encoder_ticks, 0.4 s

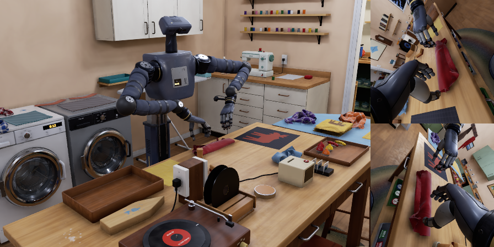R joints 62 53 -101 138 23 -45 29, 341 -62 81, 23 3 -97, 31 94 11, 60, tips 15 9 124, 21 84 125, 4 84 125, -12 85 122, -28 87 109. L joints 66 72 -102 137 42 -30 4, 357 151 92, 26 -3 -97, -27 96 -11, 44, tips 15 -18 124, 21 -76 125, 4 -76 126, -12 -77 122, -28 -79 109. Torso joints 785. Base. Camera 1618 -1371 734, -70 65 -30, 69 73 -2
2757,2649,895,3614,2306,1531,2380,60,15,9,124,21,84,125,4,84,125,-12,85,122,-28,87,109,2802,2868,890,3607,2522,1710,2093,44,15,-18,124,21,-76,125,4,-76,126,-12,-77,122,-28,-79,109,785,0,0,2048

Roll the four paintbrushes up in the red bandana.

2693,2601,955,3610,2237,1425,2550,60,15,9,124,21,84,125,4,84,125,-12,85,122,-28,87,109,2827,2900,910,3557,2614,1737,2112,44,15,-17,124,21,-76,125,4,-76,125,-12,-77,122,-28,-79,109,786,0,0,2048
